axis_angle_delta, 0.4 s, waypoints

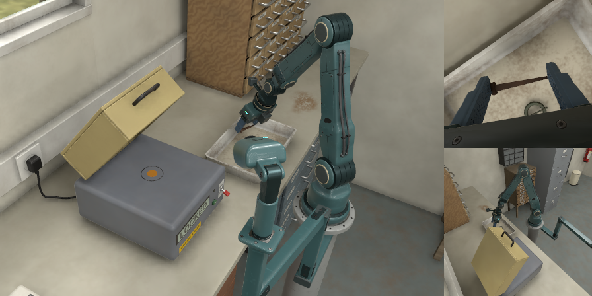R 346 -196 91, 41 -16 -90, -36 -93 -1, 69. Camera -130 997 999, 33 -71 -62, -88 -47 6

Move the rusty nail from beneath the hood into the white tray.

position: -0.2 -2.2 -5.6; rotation: -0.04 -0.08 -1.00 1.3; gripper: 6.3
